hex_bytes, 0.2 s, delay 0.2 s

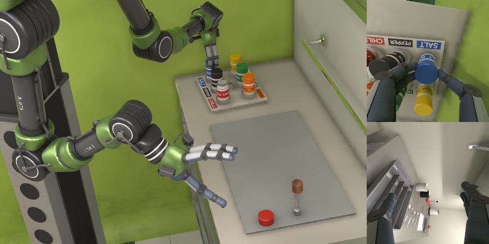R 1 842 996, 91 20 -36, 19 -98 -8, 126, tips 0 -75 146, 12 74 147, -12 74 147. L -11 1152 2065, 1 100 -3, -20 3 98, 34, tips 0 25 143, 12 -26 145, -12 -26 146. Base. Camera 1246, -6 57 82, 99 10 0

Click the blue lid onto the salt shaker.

800800800800800800000800800800800800800800800800800800800800800800D84800800800800800800800800800800800800
